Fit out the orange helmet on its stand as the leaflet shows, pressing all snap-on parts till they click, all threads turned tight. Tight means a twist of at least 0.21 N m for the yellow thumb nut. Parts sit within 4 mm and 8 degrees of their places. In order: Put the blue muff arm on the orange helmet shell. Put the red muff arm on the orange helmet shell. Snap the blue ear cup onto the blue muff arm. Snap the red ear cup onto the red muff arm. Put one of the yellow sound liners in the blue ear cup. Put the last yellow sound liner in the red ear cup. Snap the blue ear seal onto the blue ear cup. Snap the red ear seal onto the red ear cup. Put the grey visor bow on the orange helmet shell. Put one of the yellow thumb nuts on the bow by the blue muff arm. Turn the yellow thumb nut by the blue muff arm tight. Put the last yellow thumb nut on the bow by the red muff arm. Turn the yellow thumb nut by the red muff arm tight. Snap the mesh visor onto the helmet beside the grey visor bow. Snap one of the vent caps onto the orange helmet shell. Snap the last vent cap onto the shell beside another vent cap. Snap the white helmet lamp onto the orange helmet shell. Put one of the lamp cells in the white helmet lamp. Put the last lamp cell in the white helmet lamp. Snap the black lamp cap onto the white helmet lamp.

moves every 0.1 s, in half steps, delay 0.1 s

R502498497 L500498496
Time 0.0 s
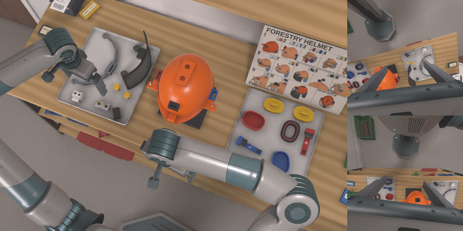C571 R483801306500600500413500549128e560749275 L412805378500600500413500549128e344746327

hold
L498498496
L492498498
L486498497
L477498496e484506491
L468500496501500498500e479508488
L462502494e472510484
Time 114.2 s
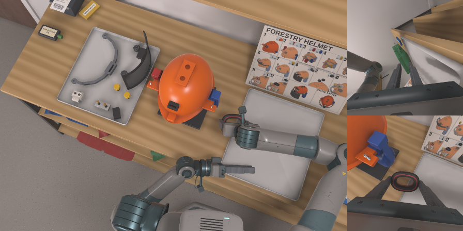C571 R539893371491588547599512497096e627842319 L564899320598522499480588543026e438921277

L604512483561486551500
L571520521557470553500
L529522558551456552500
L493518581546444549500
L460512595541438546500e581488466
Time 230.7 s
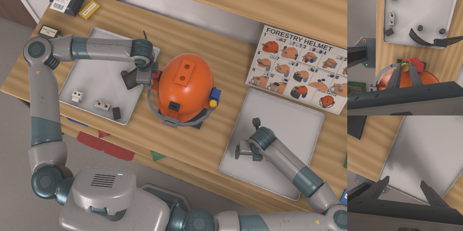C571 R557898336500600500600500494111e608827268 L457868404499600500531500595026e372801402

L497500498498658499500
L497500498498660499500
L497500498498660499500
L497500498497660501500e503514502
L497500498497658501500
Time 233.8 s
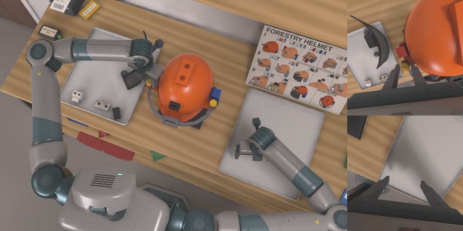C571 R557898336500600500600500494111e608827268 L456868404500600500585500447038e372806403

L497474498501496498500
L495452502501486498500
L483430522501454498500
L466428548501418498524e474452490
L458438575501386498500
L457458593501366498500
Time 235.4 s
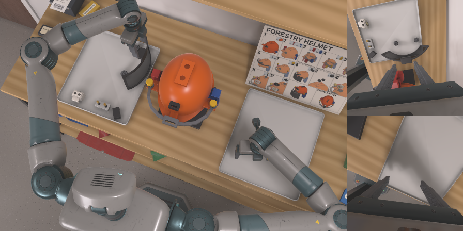C571 R557898336500600500600500494111e608827268 L446862440500600500537500593062e369800402

hold
hold
L497534505500498500500
L500566509
L498588508
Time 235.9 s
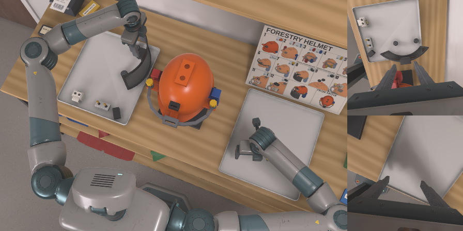C571 R557898336500600500600500494111e608827268 L446864441500600501535499594062e369803402

L499582506
L499558502e505528503
L498532499
hold
hold
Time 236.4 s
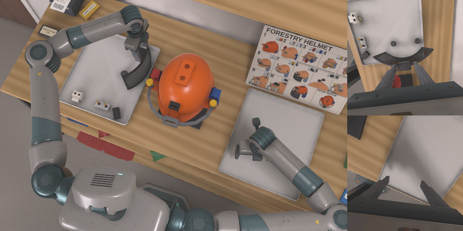C571 R557898336500600500600500494111e608827267 L446877442500600500535500594062e370808403

L497500498
L497500498500498500482
hold
hold
L498498499500500500493
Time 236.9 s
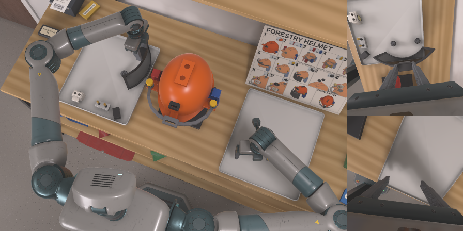C571 R557898336500600500600500494111e608827268 L446877442500600500534500594047e370808403

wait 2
L498476499500500500504
L498452496500502500500
L494418490499512497500
L489396478499524497500
L483372461496532495500e476444489
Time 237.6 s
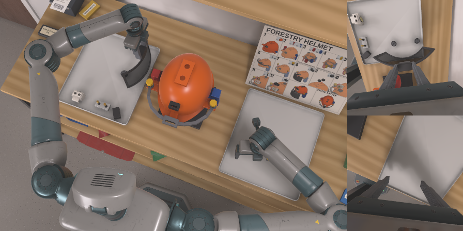C571 R557898336500600500600500494111e608827268 L446870442501600500537500593047e369804402

L480356443495536493500e471436486
L479348428493538492500e465428480
L476348417494538490500
L477350407494538490500
L477354398494538490500
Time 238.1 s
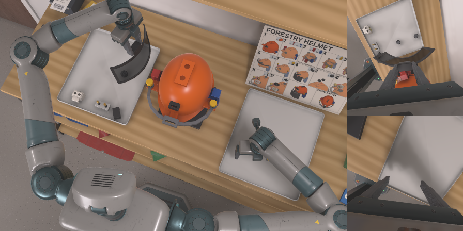C571 R557898336500600500600500494111e608827267 L443843430505600497558499581047e361791398

L481362388493538489500
L484370378493540487500e470448476
L487382364495540488500e470452476
L491396353496542486500e474456476
L497416342498544487500e481464480
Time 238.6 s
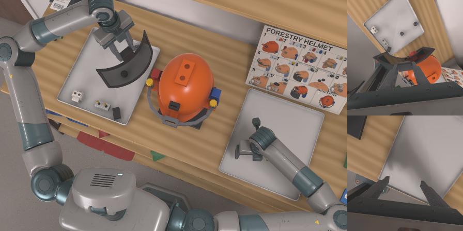C571 R557898336500600500600500494111e608827268 L440817408512599492577496564047e354781393

L502436334498544487500e488470484
L510458329500546488500e497474489
L514478324500546488500e510478494
L521498324501546489500e526478499
L528516325502548492500e541478505
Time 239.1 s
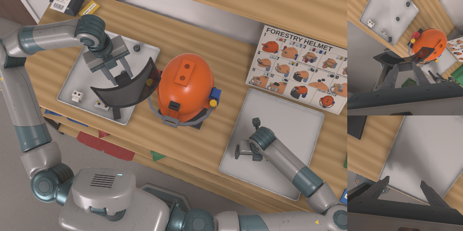C571 R557898336500600500600500494111e608827268 L442807376517598489592488538047e354775391

L534536331506550494500
L543552338506552497500
L552574355510556499500
L564594378512558502500
L576612423515560506500e654522528
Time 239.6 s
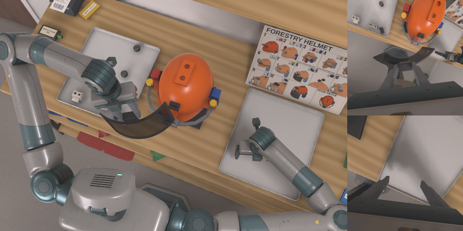C571 R557898336500600500600500494111e608827268 L451816346516598489599485504047e372771394

L583624471516558509500e652550528
L585626525515548511500e627572528
L581622564515536511500e600584527
L576614593513524510500e571588524
L566606606513514510500e551580520
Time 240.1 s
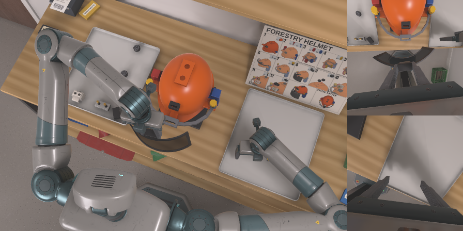C571 R557898336500600500600500494111e608827268 L467839346505600495595493471047e396782399

L553596597509508508500e535570515
L540586580508504507500
L523560552
hold
L503514511
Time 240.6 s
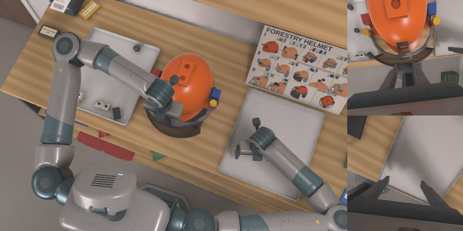C571 R557898336500600500600500494111e608827268 L475855362500600499594500466047e400793401

hold
hold
hold
L499512497503498499500
L500520496504498498500
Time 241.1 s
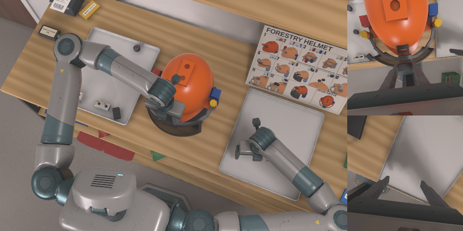C571 R557898336500600500600500494111e608827268 L476857362500600499594500465047e400793401

L500522496
L500516496
hold
hold
hold
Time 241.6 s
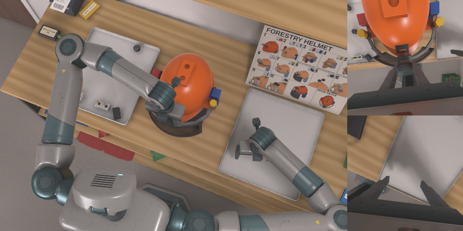C571 R557898336500600500600500494111e608827268 L476860362501600501594499466047e401795402

hold
L497500498500500500490
L497504498
L496508495
L498510496
L498512496
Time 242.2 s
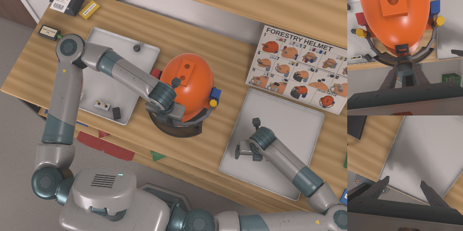C571 R557898336500600500600500494111e608827268 L476861362501600501594499466047e401796402

L497514498
L497514498
L497514498
L498514499
L498514499
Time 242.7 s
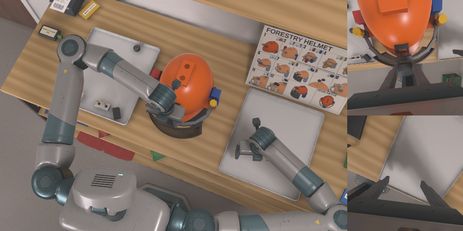C571 R557898336500600500600500494111e608827268 L476864361501600501594499466047e401798402

L498514499
L497514498
L497514498
L498514499
L498514499
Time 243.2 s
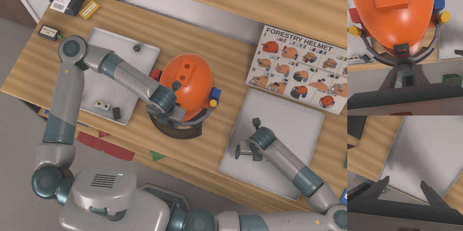C571 R557898336500600500600500494111e608827268 L476867362501600501594499466047e402800402

L498514499
L498514499
L498518499
L498520499
L497524501
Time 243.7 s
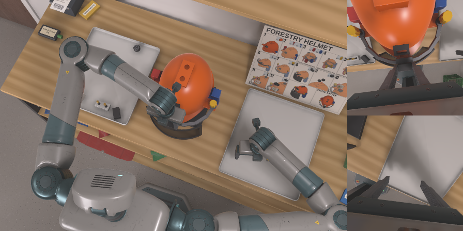C571 R557898335500600500600500494111e608827268 L476869361501600502594500466047e402801402

L497524501
L497526501
L499528502
L499532502
L499500502500500500500
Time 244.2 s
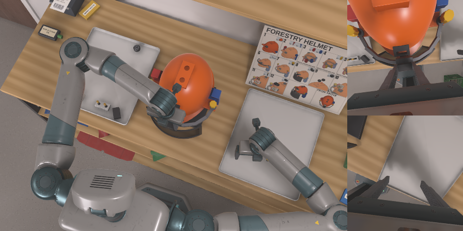C571 R557898335500600500600500494111e608827268 L476870361501600502594500466047e402802403

L499498502498500499500
hold
hold
hold
hold
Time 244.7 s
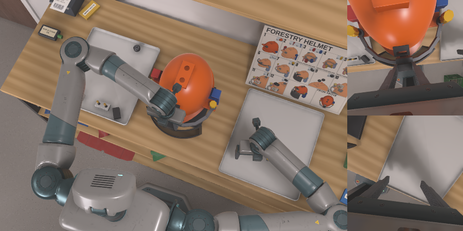C571 R557898336500600500600500494111e608827268 L476870361501600502594500465047e402802403

L500500500498498499500
L500496500
L500490500
hold
hold
hold
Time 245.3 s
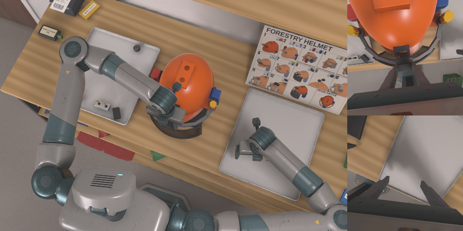C571 R557898336500600500600500494111e608827268 L476869361500600500594500466047e402802403

hold
L497494501
L496490502
L496486502
L497484501
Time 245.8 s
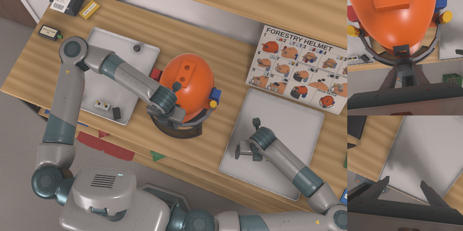C571 R557898336500600500600500494111e608827268 L476868361501600500594499466047e402801403

L497484501
L498482499
L497482501
L498482499
L498482499
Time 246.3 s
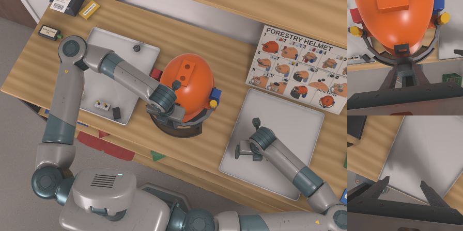C571 R557898336500600500600500494111e608827268 L476865361501600501594499466047e401799402

L498482499
L498482499
L498484499
L497484501
L497482501
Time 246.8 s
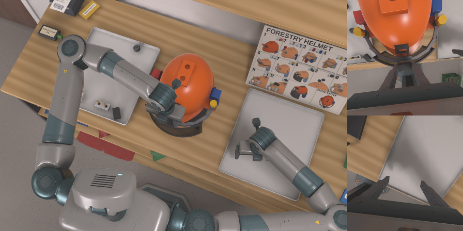C571 R557898336500600500600500494111e608827268 L476862361501600500594499466047e401798402

hold
L497488501
hold
hold
hold
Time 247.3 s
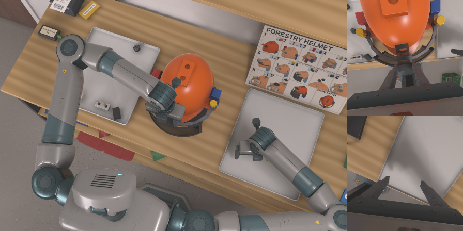C571 R557898336500600500600500494111e608827268 L476861361501600500594499466047e401797402

hold
L498498499500500500500
L498498499496502500500
L498500499493502501500
L497504498
L497508498
L497512498
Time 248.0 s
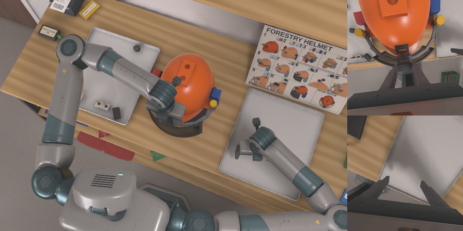C571 R557898336500600500600500494111e608827268 L476861362500600497594499465047e401798402

L497514498
L497514498
L497514498
L498514499
L498514499
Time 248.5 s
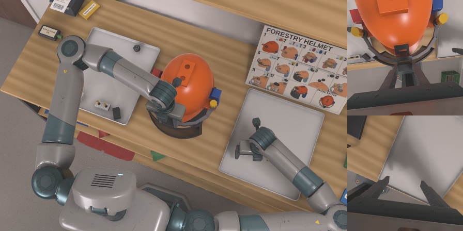C571 R557898336500600500600500494111e608827268 L476864361500600497594499465047e401800403

L498514499
L498514499
L497514498
L497514498
L497514498
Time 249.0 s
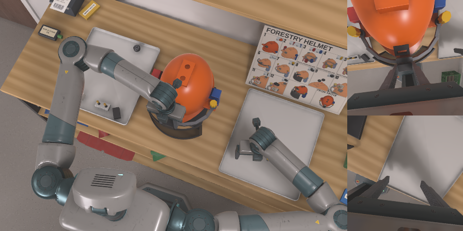C571 R557898336500600500600500494111e608827268 L476867362500600497594499465047e401803403

L498512499
L498514499
L498516499
L498518499
L498520499
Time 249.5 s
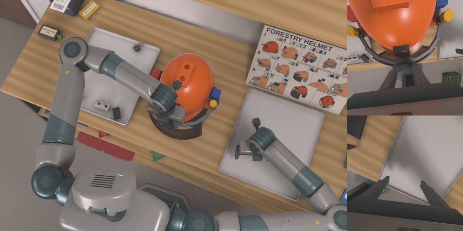C571 R557898335500600500600500494111e608827268 L476869361500600498594499465047e401804403

L498522499
L500524500
L500528500
L500528500
hold
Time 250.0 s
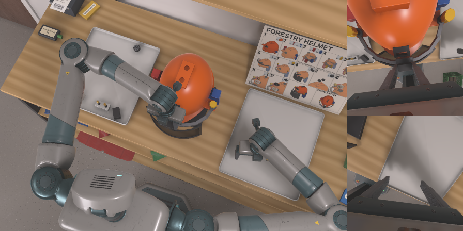C571 R557898335500600500600500494111e608827268 L476870361500600498594500465047e402804403

L500500500498500499500
hold
hold
hold
L500500500
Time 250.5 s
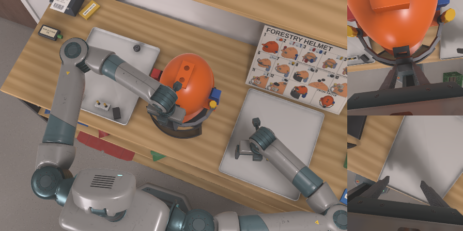C571 R557898336500600500600500494111e608827268 L476870361500600498594500465047e402804403

hold
L500496500498500499500
L500492500
L500488500
L500484500
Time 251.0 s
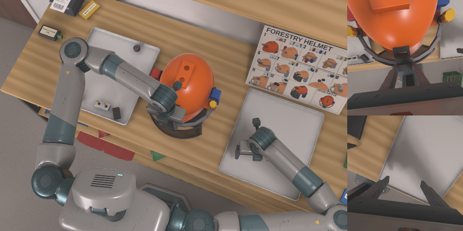C571 R557898336500600500600500494111e608827268 L476870361500600497594499465047e401804403

L500484500
hold
hold
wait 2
L497494501
L497490501
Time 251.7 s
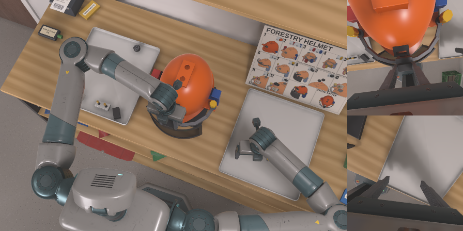C571 R557898336500600500600500494111e608827268 L476868361500600497594499465047e401803403

L497486501
L497484501
L497482501
L498482499
L498482499
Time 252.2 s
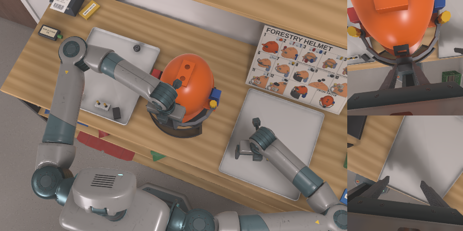C571 R557898336500600500600500494111e608827268 L476866361500600497594499465047e401801403

L498482499
L498484499
L498484499
L498484499
L498482499
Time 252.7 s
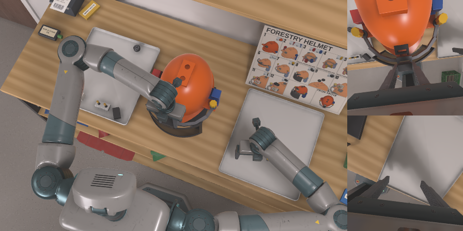C571 R557898336500600500600500494111e608827268 L476863361500600497594499465047e401800402

L498482499
L498482499
L497484501
hold
hold
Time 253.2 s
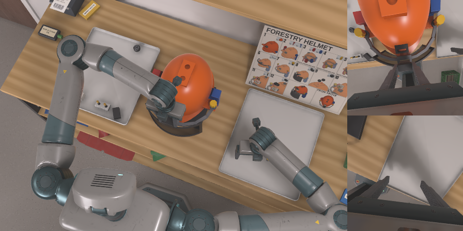C571 R557898336500600500600500494111e608827268 L476860361500600497594499465047e401798402

hold
L497498498
hold
hold
hold
L498504499
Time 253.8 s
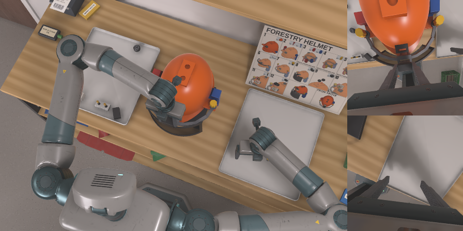C571 R557898336500600500600500494111e608827268 L476860361500600497594499465047e401798402

L497508498497500501500
L496512500
L496514500497500501500
L496514500497500501500
L497514498497500501500
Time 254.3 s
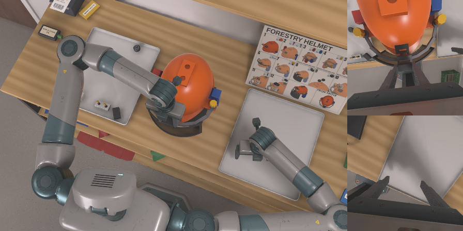C571 R557898336500600500600500494111e608827268 L476862362499600496594499465047e401800402

L497514498497500501500
L498514499
L498514499
L498512499
L498512499
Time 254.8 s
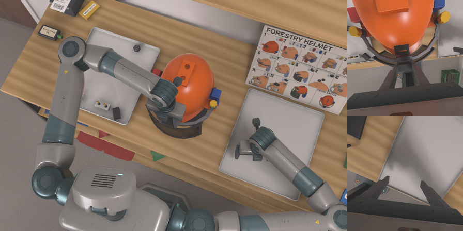C571 R557898336500600500600500494111e608827268 L476865362499600494594499465047e401802403

L498512499
L497512498
L497514498503500499500
L497514498505500498500
L497514498506500497500
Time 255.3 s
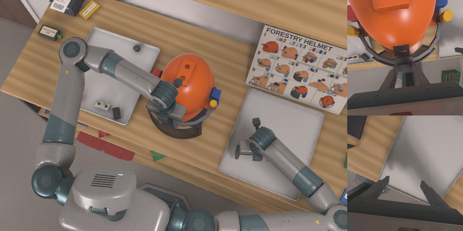C571 R557898336500600500600500494111e608827268 L476868362499600495594499465047e401804403

L498512499508500498500
L498514499509500496500
L498510499
hold
hold
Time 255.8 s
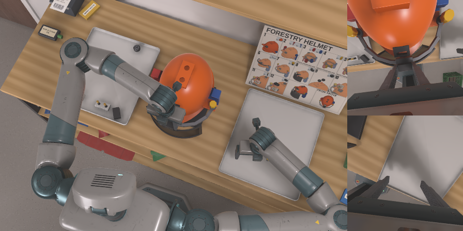C571 R557898336500600500600500494111e608827268 L476870361500600499594499465047e401805403

hold
L499496502496500502500
L499490502491500504510
L499488502491500504500
hold
hold
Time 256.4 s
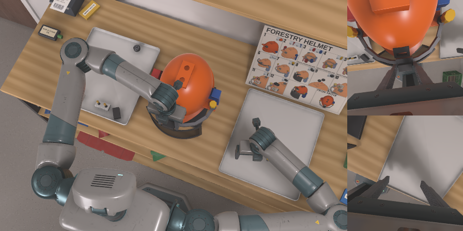C571 R557898336500600500600500494111e608827268 L476869362498600495594500465057e401805403

L497496498
L497488498503500499500
L496480495506500497500e499474497
L496472495509500496500e503466495
L495470493512500495500e503464495
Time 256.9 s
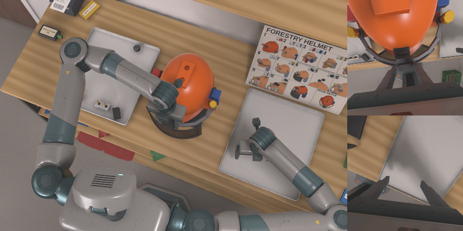C571 R557898336500600500600500494111e608827268 L476867362499600496594500465057e401802403

L496476495e502476497
Le501488498
hold
L498496499500500500460
L498496499500500500460
